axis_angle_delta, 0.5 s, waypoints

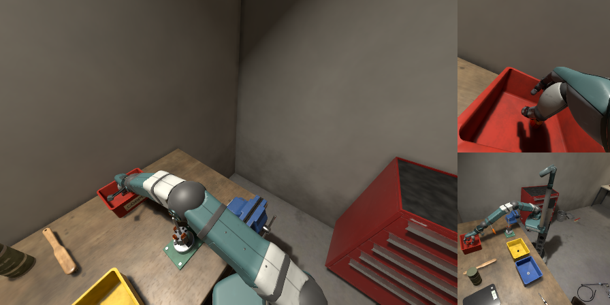R 551 655 963, 7 41 -91, 78 55 30, 20, tips 15 22 125, 15 72 125, 6 43 71. Base. Camera 25 165 1597, 77 -8 -64, -10 -99 0

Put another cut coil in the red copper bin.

position: 0.0 0.0 2.1; rotation: -0.36 -0.42 -0.83 0.1; gripper: 2.0; thumb: 0.0 0.0 0.0; index: 0.0 -0.1 0.0; middle: 0.0 0.0 0.3
base: 0.0 0.0 0.0
